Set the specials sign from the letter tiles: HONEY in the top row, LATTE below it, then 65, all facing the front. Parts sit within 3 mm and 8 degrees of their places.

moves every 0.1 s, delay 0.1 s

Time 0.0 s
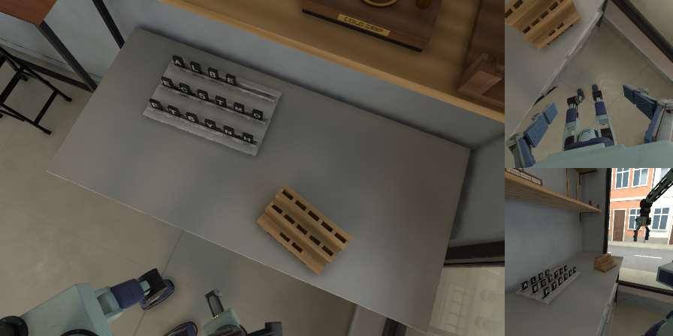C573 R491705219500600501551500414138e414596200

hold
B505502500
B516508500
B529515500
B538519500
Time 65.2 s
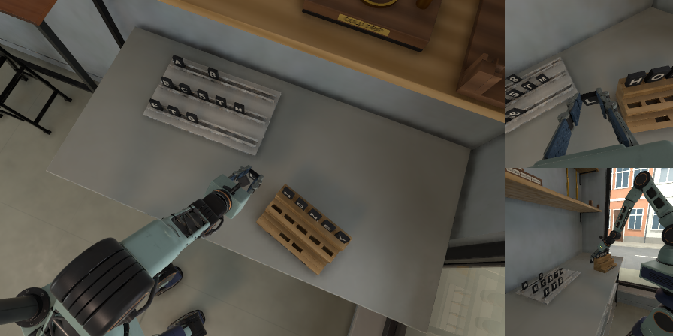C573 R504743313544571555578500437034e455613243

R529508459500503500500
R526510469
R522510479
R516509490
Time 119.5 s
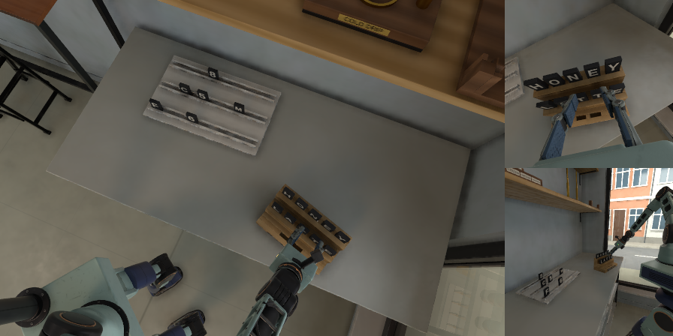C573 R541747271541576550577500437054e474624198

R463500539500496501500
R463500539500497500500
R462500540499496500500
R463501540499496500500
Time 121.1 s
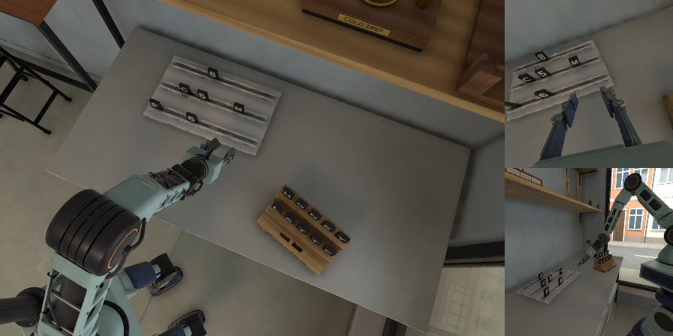C573 R477751343528576558590500456054e446619263

R465506541500497500500
R465508541500497500500
R466508540500497500500
R469509536501498500500
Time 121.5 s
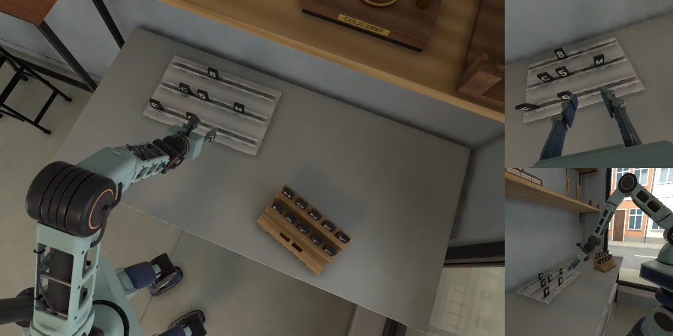C573 R462753361525576559592500461053e434624276

R474510530501498500500
R480511523
R488509515
R493507508
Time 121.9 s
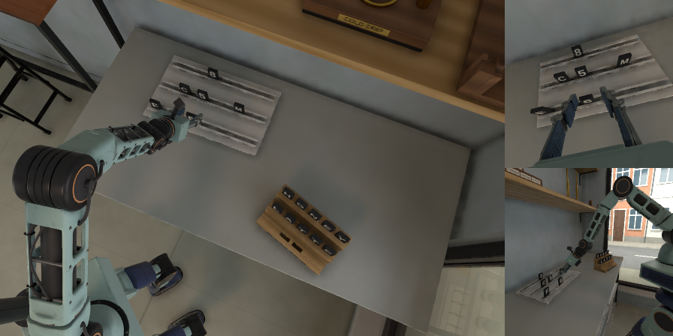C573 R451758374523576560593501463054e424631285

R498505502
R500503501
hold
hold
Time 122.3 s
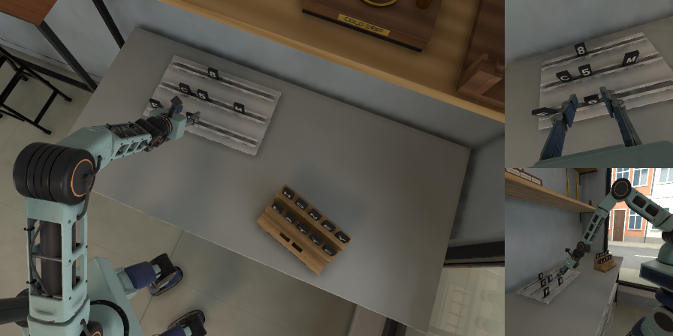C573 R449760376524576560593501463054e422633287

hold
R500504500
R501508500
R502512500
R502513500
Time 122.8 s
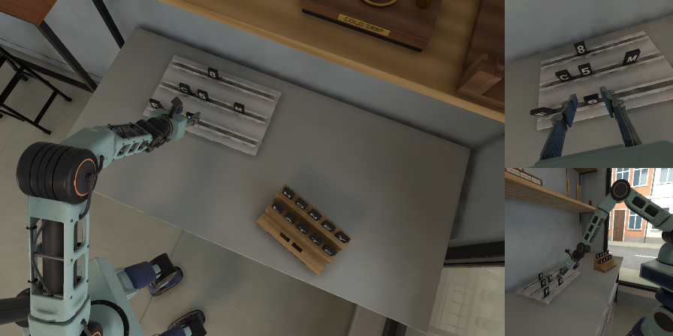C573 R449762376523576560593501463054e423635287

R500511500
R499507501
hold
R500501500
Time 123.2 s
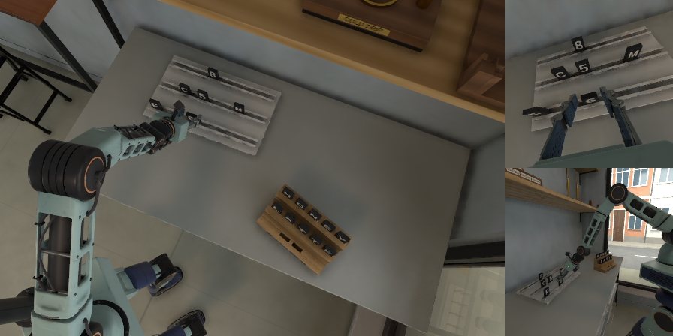C573 R449766376524576560593501463054e424638289

R500500500500500500472
hold
hold
hold
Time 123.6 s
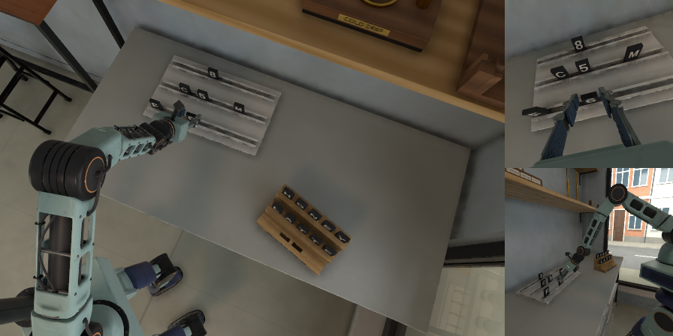C573 R449767377524576560593501463042e424638289

hold
hold
hold
hold
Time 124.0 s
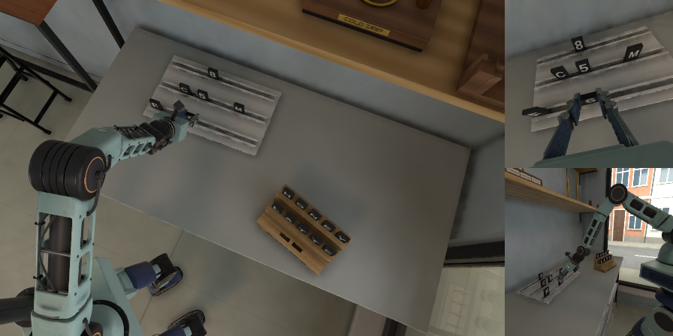C573 R449767377524576560593501463034e424638289

R500494500
R501488498
R504485493
R508485486
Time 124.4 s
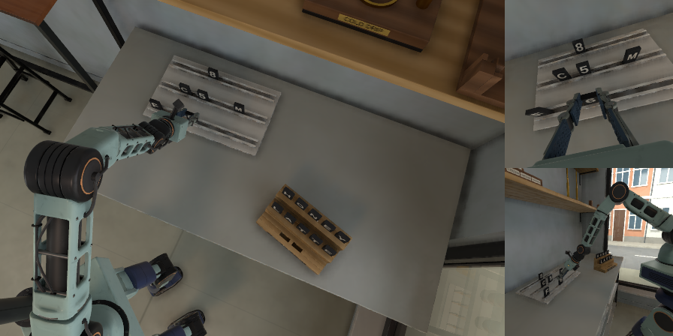C573 R450763376524576561593501463034e424636288

R516486474500501500500
R523488463500503500500
R527491456500503500500
R529494453499504500500e530483474
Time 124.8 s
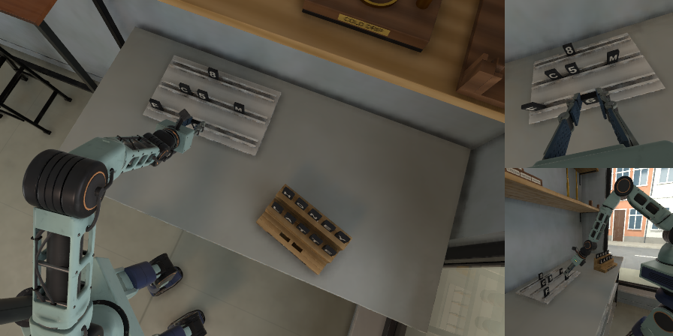C573 R457758363525576560592500461034e430629281

R530495453499504501500e529486473
R531496452500504500500e525487474
R530497452500505500500e523490475
R530499452499505500500
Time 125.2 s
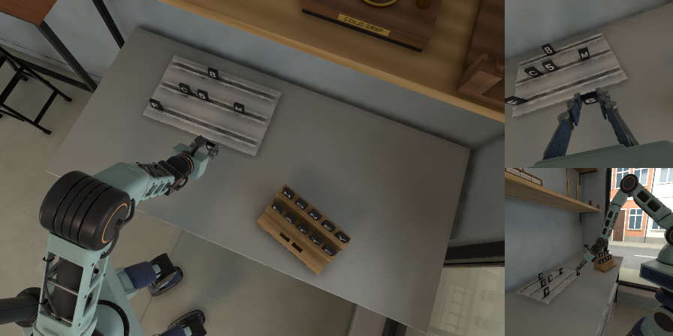C573 R470756342529576558589500455034e442622270

R531499453499505500500
R531499454500506500500
R531500454500506500500
R531500454500506500500
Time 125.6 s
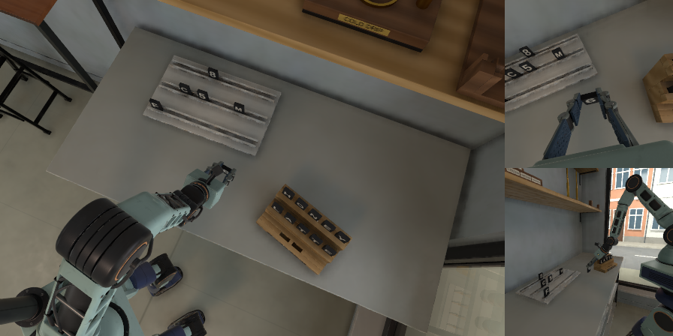C573 R483755321534576555585500448034e451618258

R532501454500505500500
R533501454499505500500
R533501456500505500500
R533502455500505500500
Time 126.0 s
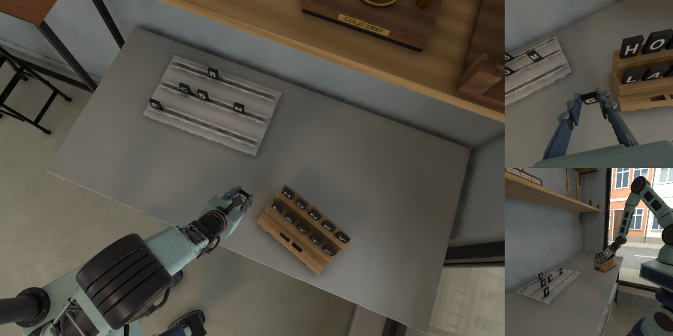C573 R498755301538576552581500442034e459617246

R534503456500505500500
R536504457500504500500
R537505460499504500500
R537506463
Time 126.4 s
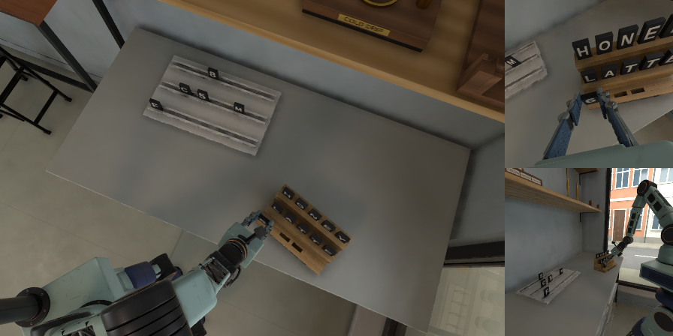C573 R513757282541576550577500436034e467618232

R533506474500502500500
R528506483
R520506494
R512505501
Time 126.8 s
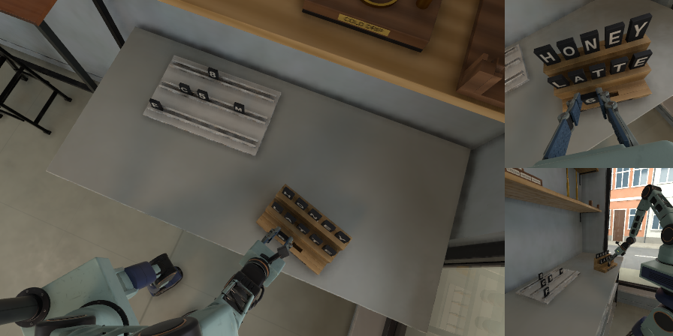C573 R526759271542576549576500435034e474622221

R506503502
hold
R500500500
hold
hold
